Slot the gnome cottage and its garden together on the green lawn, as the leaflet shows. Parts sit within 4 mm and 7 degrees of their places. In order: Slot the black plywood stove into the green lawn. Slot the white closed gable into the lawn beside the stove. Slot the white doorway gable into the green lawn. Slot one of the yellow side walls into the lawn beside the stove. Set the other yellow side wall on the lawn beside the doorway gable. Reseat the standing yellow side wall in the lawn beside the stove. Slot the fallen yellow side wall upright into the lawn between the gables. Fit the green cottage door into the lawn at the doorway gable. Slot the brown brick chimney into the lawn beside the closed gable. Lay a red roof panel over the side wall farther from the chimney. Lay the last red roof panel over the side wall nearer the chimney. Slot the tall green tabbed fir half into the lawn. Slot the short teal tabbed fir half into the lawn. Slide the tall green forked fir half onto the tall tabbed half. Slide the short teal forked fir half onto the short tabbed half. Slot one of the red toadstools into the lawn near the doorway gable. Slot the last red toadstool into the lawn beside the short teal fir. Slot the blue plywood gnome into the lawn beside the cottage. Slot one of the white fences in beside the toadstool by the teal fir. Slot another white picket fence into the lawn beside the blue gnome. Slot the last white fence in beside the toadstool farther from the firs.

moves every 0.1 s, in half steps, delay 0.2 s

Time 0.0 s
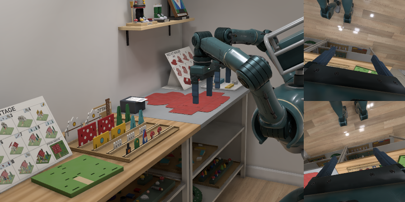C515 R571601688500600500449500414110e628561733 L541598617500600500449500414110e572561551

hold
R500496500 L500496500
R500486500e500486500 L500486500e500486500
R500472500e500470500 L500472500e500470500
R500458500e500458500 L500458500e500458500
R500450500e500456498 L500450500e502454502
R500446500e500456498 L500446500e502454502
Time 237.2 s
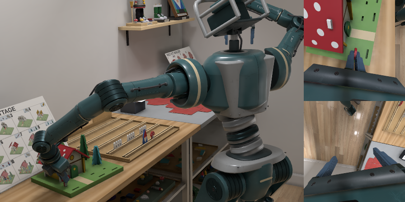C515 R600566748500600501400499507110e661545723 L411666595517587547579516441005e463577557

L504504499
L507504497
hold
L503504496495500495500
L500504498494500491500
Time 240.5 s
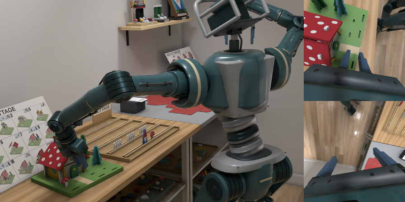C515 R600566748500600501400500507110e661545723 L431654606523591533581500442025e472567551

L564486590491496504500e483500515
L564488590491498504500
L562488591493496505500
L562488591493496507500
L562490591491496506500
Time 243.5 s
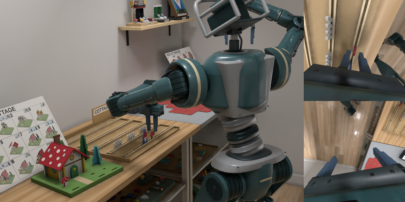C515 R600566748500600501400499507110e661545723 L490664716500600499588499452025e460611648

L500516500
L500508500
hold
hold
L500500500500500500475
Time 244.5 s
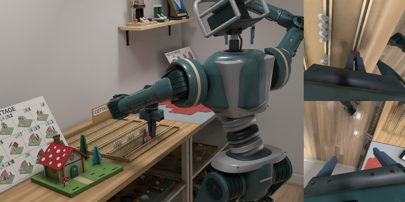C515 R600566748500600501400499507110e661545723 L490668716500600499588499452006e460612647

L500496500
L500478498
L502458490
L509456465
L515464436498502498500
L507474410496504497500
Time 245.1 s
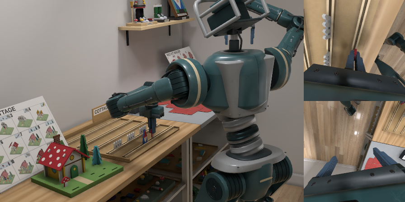C515 R600566748500600500400499507110e661545723 L491662713500600500588500452005e458610646

L494478397497504495500
L474484393497504495500
L459488396495506495500
L448490400495506495500
L444492401495504495500
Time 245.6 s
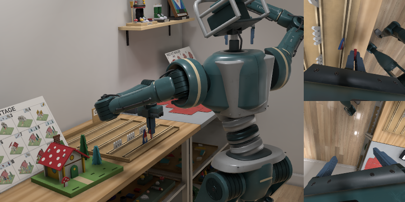C515 R600566748499600500400499507110e661545723 L488656690503600499586497449005e451608629

L443494403497504495500
L444498401497506495500
L443498405497506495500
L443500405495504495500
L441502405495504495500
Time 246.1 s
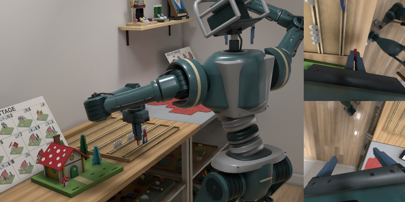C515 R600566748499600500400499507110e661545723 L473655662507600495583491445005e446596594

L437504406497504495500
L431508415496504497500
L423512424496504497500
L413518442496504497500
L414522461496504497500
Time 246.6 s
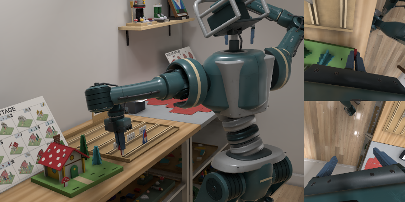C515 R600566748499600500400499507110e661545723 L456656639511599492581486442005e453581572

L435530479
L463534491
L484522499
L494508501
hold
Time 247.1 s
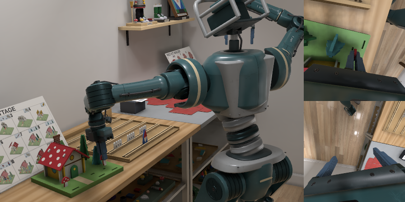C515 R600566748500600501400499507110e661545723 L441663633512599490579484441005e453581572

hold
L502508500500500498500
L502516500
L502516498
L502512500
L500508500
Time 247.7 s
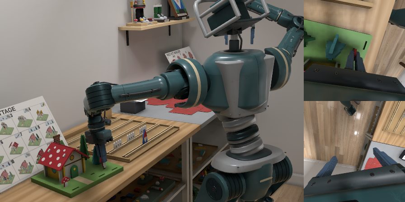C515 R600566748500600501400499507110e661545723 L441665633513599491579484441005e453582572

hold
L498504502
L496504501
L495504503
L493502503
L495504503505500505500
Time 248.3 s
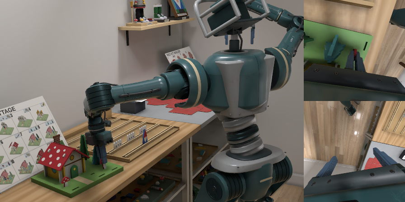C515 R600566748499600501400499507110e661545723 L441666633513599490579483441005e452582573

L500506502507500507500
L500506500508500512500
L500506498510500512500
L502508498512500512500
L502510498510500512500
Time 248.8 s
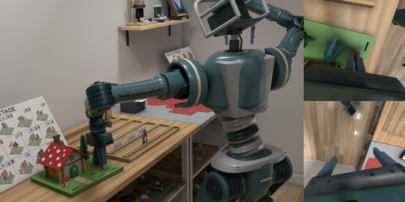C515 R600566748499600501400499507110e661545723 L441667633508600494580490441005e454580570

L502508498507500507500
hold
L502502500500500500500
hold
hold
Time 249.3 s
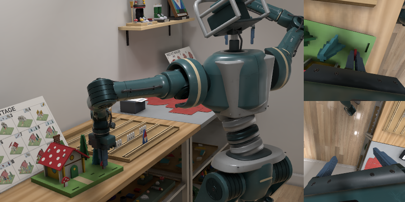C515 R600566748499600501400499507110e661545723 L442668633500600500580500440005e455578568

L502502500500500500510
L500502500500500500509
L500502500
hold
L500496500
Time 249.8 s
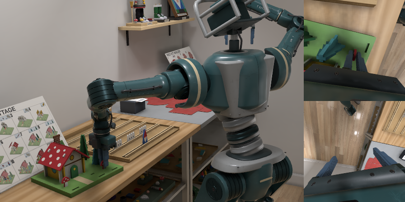C515 R600566748500600501400499507110e661545723 L442668633500600500580500440014e455578569

L500470500
L502442502
L511434518
L523442539500498500511
L538454565500496498500
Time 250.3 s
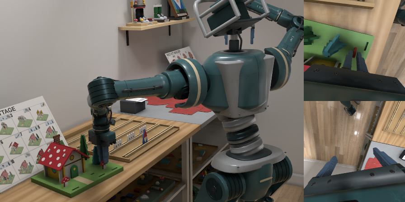C515 R600566748500600501400500507110e661545723 L442663633500600500580500440014e456576567

L549462583500496500500
L557470595500494500500
L559474597500494500500e462558588
L558478599500494500500e468556604
L556480599500494500500e475550609
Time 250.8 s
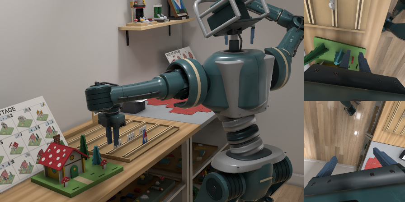C515 R600566748500600501400500507110e661545723 L454650653501600500582500443025e449588581

L560488599500494498500
L558490599500494500500
L558492599500494500500
L560496599500494500500
L559504597500494500500
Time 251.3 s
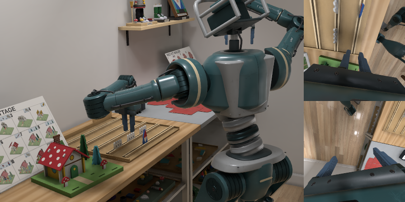C515 R600566748500600501400500507110e661545723 L469646678501600500585499448025e445600611

L554512588500494500500
L537526562
L520534534
L506526511
L502510502
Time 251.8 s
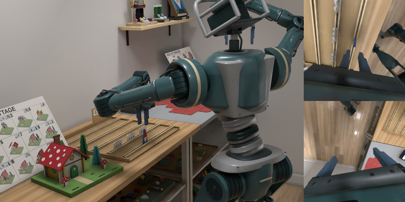C515 R600566748500600501400500507110e661545723 L481650700501600499588499452025e451606633

L500500500502500500500
L500500500
L500504500
L498524500
L498544502
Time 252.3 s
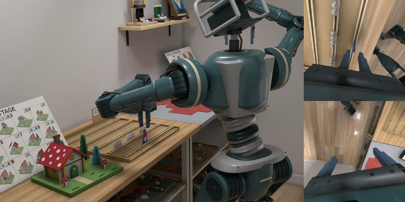C515 R600566748500600501400499507110e661545723 L482652700501600500588499452025e451606633

L498550500
L500544500502500500500
L500532500
L500522500
hold
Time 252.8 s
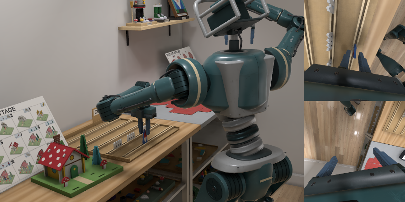C515 R600566748500600501400499507110e661545723 L481662700500600500588500452025e452610632

L500504500
hold
L500500500500500500475
hold
hold
hold
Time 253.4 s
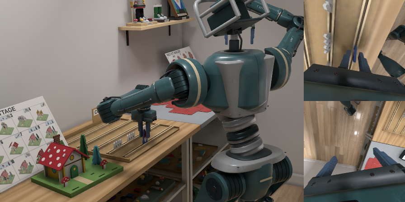C515 R600566748500600501400499507110e661545723 L481664701500600500588500452021e452611632

hold
hold
L500488498
L498464498
L487450481
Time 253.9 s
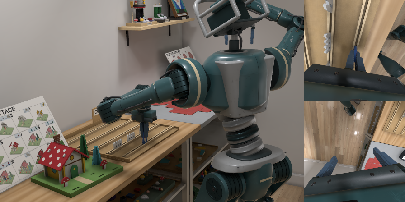C515 R600566748500600501400499507110e661545723 L481664701500600500588500452006e452610632

L470450453500502502500
L455456428502504502500
L446462412501504504500
L441470405501504504500
L439476403501504504500
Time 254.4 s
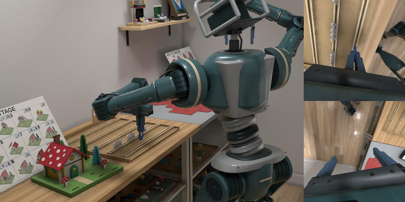C515 R600566748500600500400499507110e661545723 L476653692499600501587501451005e448605623

L439480403503506505500
L440482401503506505500
L440488399503504505500
L438490400503504505500
L438494402501506504500
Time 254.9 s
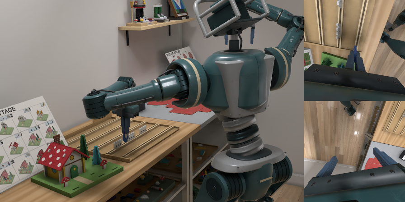C515 R600566748499600500400499507110e661545723 L459646664495600505584507447005e447590585

L436498400501506504500
L440504401503504505500e560434412
L440510401503504507500
L441522405503504507500
L444538412501504504500
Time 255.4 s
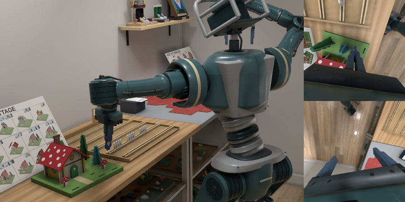C515 R600566748500600500400499507110e661545723 L443646638491599508581512443005e461572560

L456550432502504502500
L473558458
L489546484
L499526496
hold
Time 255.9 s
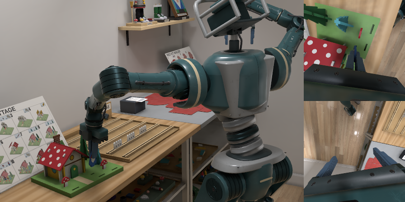C515 R600566748499600501400499507110e661545723 L432657620488599510579515441005e466567556

hold
hold
L500506500
L500512500
L500516500
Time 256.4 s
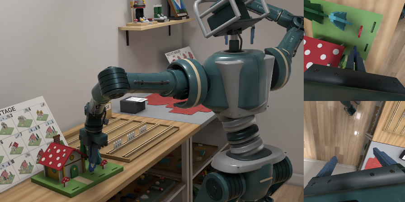C515 R600566748500600501400499507110e661545723 L432659620488599510579516441005e466567557

L500512500
L500508500500500502500
L502504500
L502504498
L505504497
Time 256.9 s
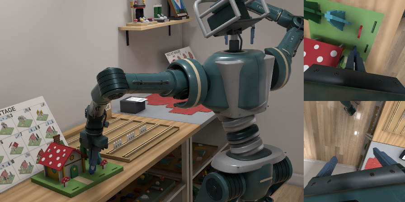C515 R600566748499600501400499507110e661545723 L433661620487599509579516441005e465567557

L505502497
L505502497498500498500
L500504498497500495500
L498504500493500493500
L498506502492500488500
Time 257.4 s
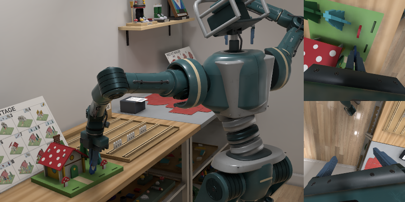C515 R600566748500600500400499507110e661545723 L433662620487599509579516441005e465567557

L497508504490500488500
L495510505490500488500
L495510503490500488500
L495506503
L498504502498500498500
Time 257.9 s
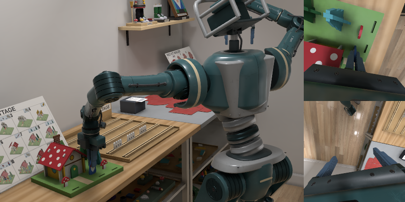C515 R600566748500600501400499507110e661545723 L432664621498600501580502440005e460572562

hold
hold
L500500500500500500500
hold
hold
hold
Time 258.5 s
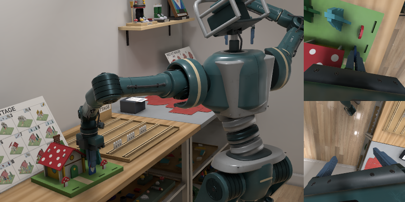C515 R600566748500600501400500507110e661545723 L432664621500600500580500440005e460572562

L500500500500500500510
L500500500500500500509
hold
hold
hold
L500474500
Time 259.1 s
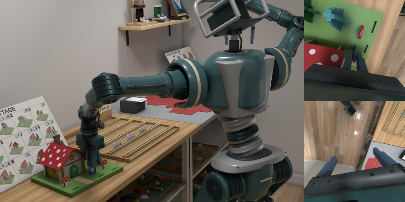C515 R600566748500600501400499507110e661545723 L432664621500600500580501440014e460572562

L500442502
L501426506
L505432517500500500511
L512448545500498500500
L522460578500496500500
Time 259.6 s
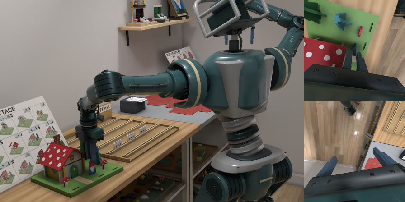C515 R600566748500600501400499507110e661545723 L432654622499600501580501440014e462570560

L528470599500494500500
L530478606500494500500
L532486610500494498500
L530494608500494500500
L530502610500492500500
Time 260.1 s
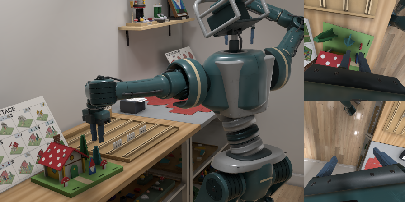C515 R600566748500600501400500507110e661545723 L438643644500600501583501444025e452582573

L531506612500492500500
L531514612500494500500e479550610
L532522608500494500500
L530540598500494500500
L526556589
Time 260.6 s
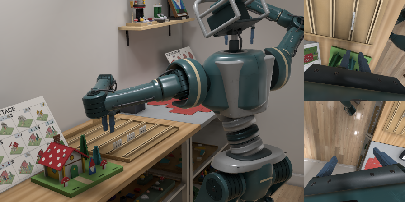C515 R600566748500600501400500507110e661545723 L446645673500600500586500449025e445596601

L516566562502496500500
L508564530
L502544509
L500518500
hold
